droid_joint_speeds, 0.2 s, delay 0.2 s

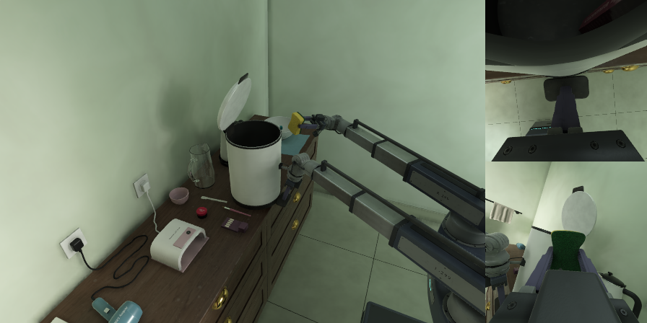R joints 37 161 163 104 -89 -104, 768 -431 316, 60 76 25, 72 -65 23, 47. L joints -31 152 183 -9 -75 32, 746 -213 29, 29 -1 -96, -1 -100 0, 0. Torso joints 567. Camera 362 858 1020, 40 -72 -57, -89 -46 -5

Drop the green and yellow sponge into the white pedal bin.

[-0.25, -0.011, -0.011, 0.67, 0.21, 0.08, 0.43, 0.00, 0.000, 0.000, 0.00, 0.00, 0.00, 1.00, 0.000]
